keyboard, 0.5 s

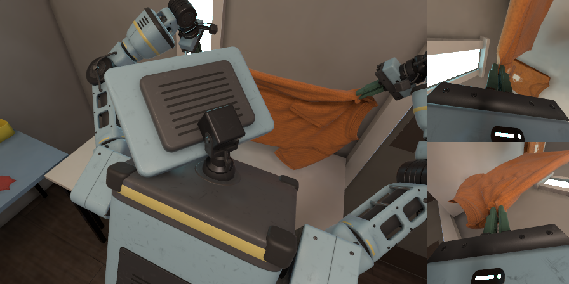R 503 384 643, -41 80 44, -76 -57 32, 5. L -36 386 891, 23 83 51, -34 56 -76, 4. Base. Camera 887, 4 70 71, 100 -5 0

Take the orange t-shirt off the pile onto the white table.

R> a1 f51 s8 k2 q1 x2 L> a4 f52 s8 k3 j1 x4
